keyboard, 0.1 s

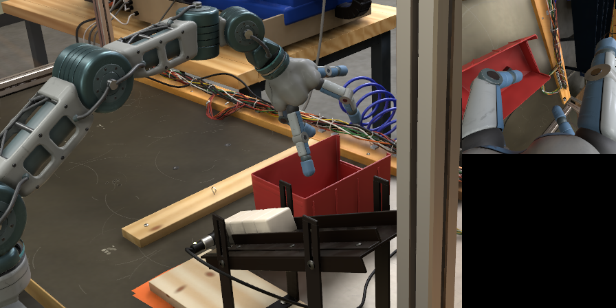R 132 584 1323, 58 80 16, 73 -43 -54, 88, tips 0 -55 158, 123 0 139, 0 52 158, -123 0 139. Camera 793, -4 43 90, 100 9 0

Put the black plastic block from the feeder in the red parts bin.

> z61 thumb 0 -8 1 middle 0 8 1
